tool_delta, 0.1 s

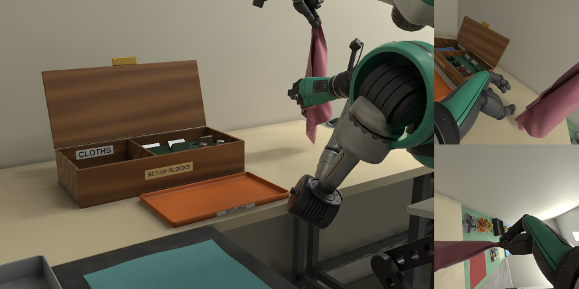R 287 46 1463, 59 78 21, 9 -32 94, 0, tips 16 40 125, 24 49 125, 6 46 124, -10 43 56, -22 42 51. L 248 239 1341, 1 48 88, 99 11 -6, 36, tips 15 -21 125, 24 -73 126, 6 -73 126, -10 -41 66, -22 -39 60. Base. Camera 434, 0 27 96, 100 1 0

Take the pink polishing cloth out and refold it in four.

R503502499497500502500t501520493i497490496m500496497r499500501l501499501 L502518507511499495499t500500500i500500500m500500500l500500500 B500500500
